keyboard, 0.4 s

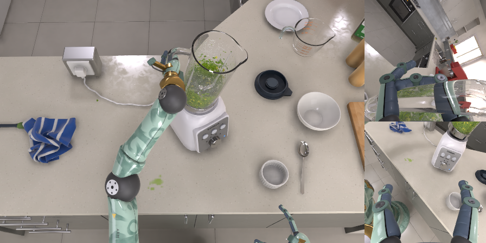R 199 759 93, -59 50 64, 61 -24 75, 83, tips 0 -50 96, 0 49 97. L -38 659 528, -6 18 98, 66 -73 17, 0, tips 0 -22 62, 0 -17 96. Camera 1041, -1 90 43, 100 1 0

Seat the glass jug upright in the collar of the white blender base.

L> d7 f6 l1
